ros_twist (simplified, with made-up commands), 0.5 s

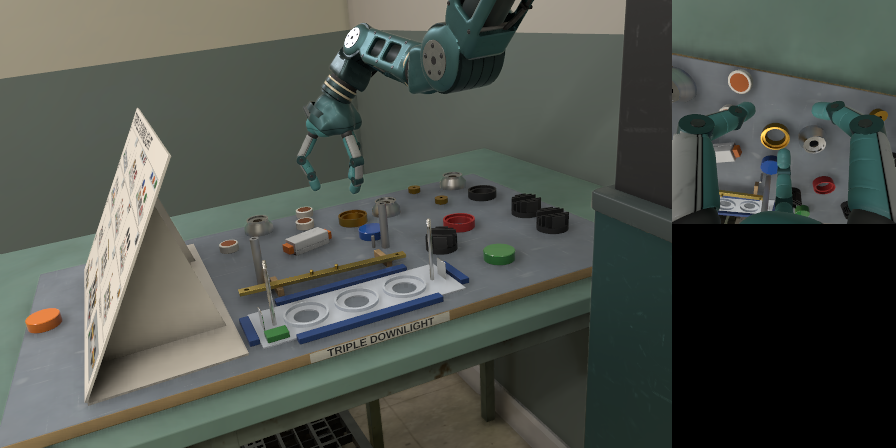R 575 138 901, 0 0 -100, -28 -96 0, 76, tips 0 -47 153, 40 23 153, -40 23 153. Base. Camera -434 426 1219, 90 -24 -36, -30 -95 -11

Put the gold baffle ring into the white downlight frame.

twist: {linear: {x: -0.021, y: -0.002, z: -0.002}, angular: {x: 0.00, y: 0.00, z: 0.00}}
gripper: {position: 0.076}
thumb: {thumb_x: 0.000, thumb_y: 0.000, thumb_z: 0.000}
index: {index_x: 0.000, index_y: 0.000, index_z: 0.000}
middle: {middle_x: 0.000, middle_y: 0.000, middle_z: 0.000}
cmd_vel: {linear: {x: 0.000, y: 0.000}, angular: {z: 0.000}}
